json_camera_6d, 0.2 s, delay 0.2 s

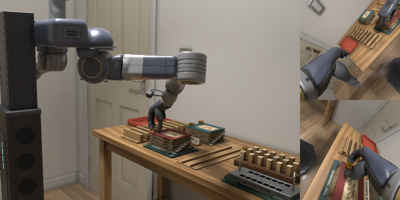R 26 122 1410, -2 98 18, -51 -16 84, 28, tips 15 25 125, 24 69 125, 6 68 125, -10 40 65, -21 39 59. L -269 -103 1592, -11 99 10, -92 -7 -39, 96, tips 15 12 123, 21 -106 124, 4 -106 125, -13 -107 122, -28 -104 102. Base. Camera 443, 2 -98 -18
{"right": {"position": [0.026, 0.122, 1.410], "rotation": [-0.857, 0.076, -0.509, -0.514, -0.159, 0.843], "gripper": 0.028, "thumb": [0.015, 0.025, 0.125], "index": [0.024, 0.069, 0.125], "middle": [0.006, 0.068, 0.125], "ring": [-0.010, 0.040, 0.065], "little": [-0.021, 0.039, 0.059]}, "left": {"position": [-0.269, -0.103, 1.592], "rotation": [0.374, 0.139, -0.917, -0.920, -0.067, -0.385], "gripper": 0.096, "thumb": [0.015, 0.012, 0.123], "index": [0.021, -0.106, 0.124], "middle": [0.004, -0.106, 0.125], "ring": [-0.013, -0.107, 0.122], "little": [-0.028, -0.104, 0.102]}, "base": [0.000, 0.000, 0.000]}

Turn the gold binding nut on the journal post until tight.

{"right": {"position": [0.025, 0.122, 1.411], "rotation": [-0.217, 0.168, -0.962, -0.976, -0.057, 0.210], "gripper": 0.028, "thumb": [0.015, 0.024, 0.124], "index": [0.024, 0.069, 0.126], "middle": [0.006, 0.068, 0.125], "ring": [-0.010, 0.041, 0.066], "little": [-0.021, 0.039, 0.059]}, "left": {"position": [-0.269, -0.103, 1.592], "rotation": [0.374, 0.138, -0.917, -0.920, -0.068, -0.385], "gripper": 0.096, "thumb": [0.015, 0.012, 0.123], "index": [0.021, -0.106, 0.124], "middle": [0.004, -0.106, 0.125], "ring": [-0.013, -0.107, 0.122], "little": [-0.028, -0.104, 0.102]}, "base": [0.000, 0.000, 0.000]}
